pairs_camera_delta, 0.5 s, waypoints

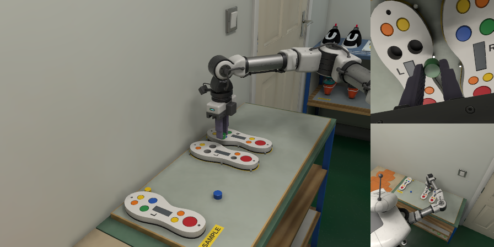R 122 31 1140, 6 90 44, 59 -39 71, 22. Base. Camera 623, -5 -90 -44

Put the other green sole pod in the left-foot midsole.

position x=-52 y=+32 z=-22 rotation rx=-0.2 ry=-2.8 rz=-1.1 grip=-10 | base forward=+0 left=+0 turn_left=+0.0
